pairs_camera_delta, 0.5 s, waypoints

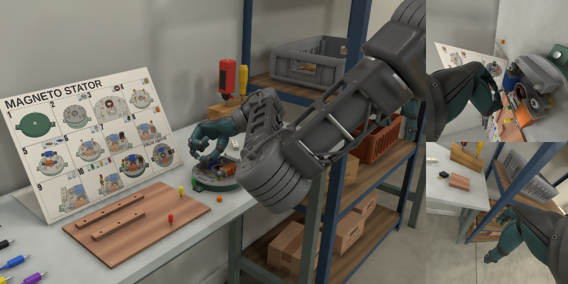R 502 -37 1114, -1 91 41, -27 -40 88, 86, tips 15 -4 125, 24 97 125, 6 98 125, -10 40 66. L -42 47 1040, -54 81 -23, 72 31 -62, 1, tips 17 -34 106, 19 -56 108, 6 -44 71, -10 -40 63. Base. Camera 529, 1 -91 -41

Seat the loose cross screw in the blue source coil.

R: position x=+0 y=+0 z=+0 grip=+1 thumb thumb_x=+0 thumb_y=+0 thumb_z=+0 index index_x=+0 index_y=+1 index_z=+0 middle middle_x=+0 middle_y=+0 middle_z=+0 ring ring_x=+0 ring_y=+0 ring_z=+0 | L: position x=-1 y=+5 z=+3 rotation rx=-1.3 ry=+4.0 rz=+4.0 grip=-1 thumb thumb_x=+0 thumb_y=-1 thumb_z=-1 index index_x=+0 index_y=+1 index_z=+0 middle middle_x=+0 middle_y=+0 middle_z=+1 ring ring_x=+0 ring_y=+0 ring_z=+0 | base forward=+0 left=+0 turn_left=+0.0
